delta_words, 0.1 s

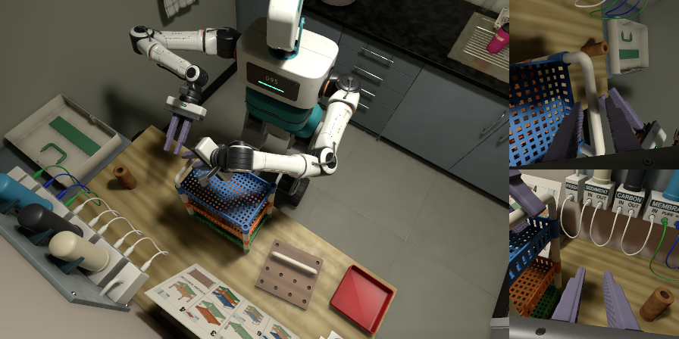R -268 892 551, -33 50 -80, -93 0 38, 28. L -185 829 472, -61 69 38, -59 -72 36, 35. Base. Camera 1163, 1 88 47, 100 -1 0

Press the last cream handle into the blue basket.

R right 0 L right 17 up 15 near 11 tipaway 0 B500500500
